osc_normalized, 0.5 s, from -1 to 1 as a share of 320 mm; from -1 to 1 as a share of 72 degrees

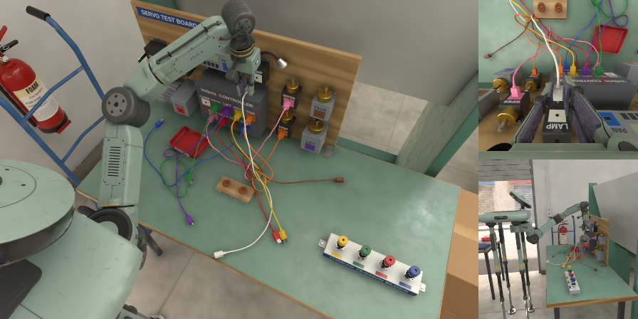R 791 -83 302, 8 0 -100, -1 100 0, 17. Base. Camera 140 -440 1008, 48 30 -83, 45 -89 -6

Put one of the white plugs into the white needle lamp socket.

[0.007, 0.003, 0.000, 0.000, 0.000, 0.000, 1.00, 0.000, 0.000, 0.000]
